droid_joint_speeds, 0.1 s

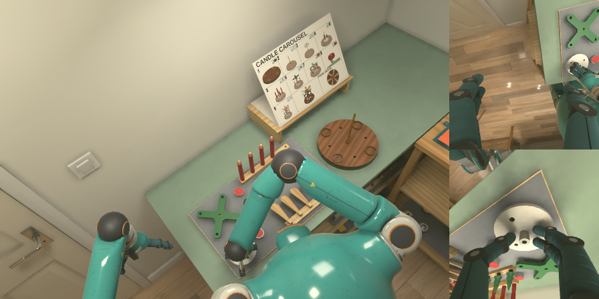R joints 135 -1 -102 103 98 -60 50, 256 145 52, 28 -8 -96, 24 97 -1, 27, tips 0 -22 146, 12 22 146, -12 22 147. L joints 115 117 -76 121 -61 108 -58, 270 418 314, 1 1 -100, 0 -100 -1, 126, tips 0 75 145, 12 -74 147, -12 -74 147. Torso joints 477. Base. Camera -161 193 1286, 56 -11 -82, -38 -92 -14

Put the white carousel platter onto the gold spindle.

[0.00, 0.00, 0.00, 0.00, 0.00, 0.00, 0.00, 0.81, 0.000, 0.000, 0.000, 0.000, 0.012, 0.008, 0.000, 0.000, 0.000, 0.00, 0.00, 0.00, 0.00, 0.00, 0.00, 0.00, 0.00, 0.000, 0.000, 0.000, 0.000, 0.000, 0.000, 0.000, 0.000, 0.000, 0.000, 0.000, 0.000, 0.00]
